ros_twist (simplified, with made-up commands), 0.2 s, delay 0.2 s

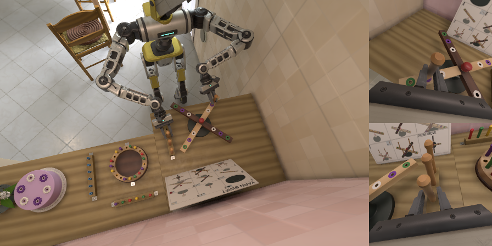R 619 -160 66, 80 8 -60, 11 -99 0, 31. L 517 162 132, 76 19 -62, 24 -97 1, 15. Base. Camera 895 -214 1094, -29 16 -94, 32 94 6

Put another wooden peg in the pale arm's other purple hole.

right_twist: {linear: {x: 0.001, y: 0.001, z: 0.004}, angular: {x: 0.00, y: 0.00, z: 0.00}}
right_gripper: {position: 0.000}
left_twist: {linear: {x: 0.000, y: 0.000, z: 0.000}, angular: {x: 0.00, y: 0.00, z: 0.00}}
left_gripper: {position: 0.000}
cmd_vel: {linear: {x: 0.000, y: 0.000}, angular: {z: 0.00}}
